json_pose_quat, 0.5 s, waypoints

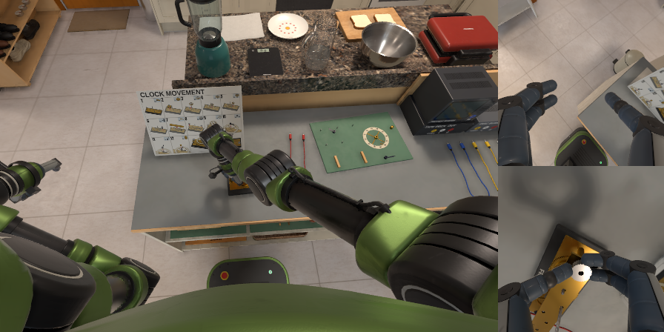R 503 44 69, 1 0 -100, 80 61 1, 13, tips 0 -18 127, 12 9 130, -12 15 131. L 389 537 394, 39 38 -84, 70 -71 0, 67, tips 0 43 145, 12 -41 147, -12 -41 147. Base. Camera 98 0 983, 44 -3 -90, -7 -100 0
{"right": {"position": [0.503, 0.044, 0.069], "rotation": [0.006, 0.444, 0.896, 0.001], "gripper": 0.013, "thumb": [0.000, -0.018, 0.127], "index": [0.012, 0.009, 0.130], "middle": [-0.012, 0.015, 0.131]}, "left": {"position": [0.389, 0.537, 0.394], "rotation": [0.107, -0.887, -0.365, -0.262], "gripper": 0.067, "thumb": [0.000, 0.043, 0.145], "index": [0.012, -0.041, 0.147], "middle": [-0.012, -0.041, 0.147]}, "base": [0.000, 0.000, 0.000]}

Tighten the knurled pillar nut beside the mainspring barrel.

{"right": {"position": [0.503, 0.043, 0.070], "rotation": [0.005, 0.380, 0.925, 0.001], "gripper": 0.001, "thumb": [0.000, -0.008, 0.122], "index": [0.012, 0.000, 0.125], "middle": [-0.012, 0.001, 0.125]}, "left": {"position": [0.388, 0.536, 0.395], "rotation": [0.107, -0.887, -0.365, -0.263], "gripper": 0.066, "thumb": [0.000, 0.042, 0.145], "index": [0.012, -0.041, 0.146], "middle": [-0.012, -0.041, 0.146]}}
